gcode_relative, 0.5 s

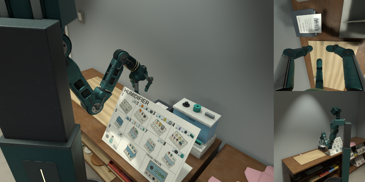R 331 -327 187, 14 -15 -98, -26 95 -18, 45, tips 0 -31 152, 27 15 152, -27 16 153. Base. Camera -593 -321 752, 85 1 -52, 4 -100 5

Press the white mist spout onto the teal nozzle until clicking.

G91 G1 X97.3 Y70.7 Z-21.1 A3.6 B3.9 C11.4 S45.7
